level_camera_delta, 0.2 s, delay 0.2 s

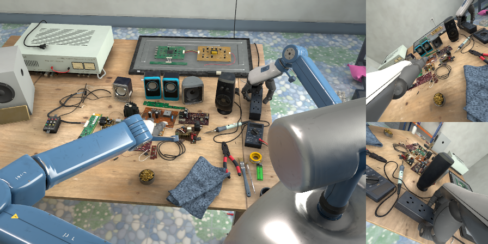R 324 1094 1254, 0 100 -1, -98 1 19, 31, tips 22 30 172, 22 103 170, 9 62 104, -14 57 92, -30 56 83. L -137 962 816, 0 100 0, 9 0 -100, 41, tips 77 -149 105, 38 -203 137, 6 -218 145, -25 -206 139, -57 -175 121. Camera 1575, -1 70 71, 100 2 0

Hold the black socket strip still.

R500508500500500500508t499495495i499506498m500500502r499500502l500500501 L500500500500500500501t502501500i500500500m500500500r500500500l500501500
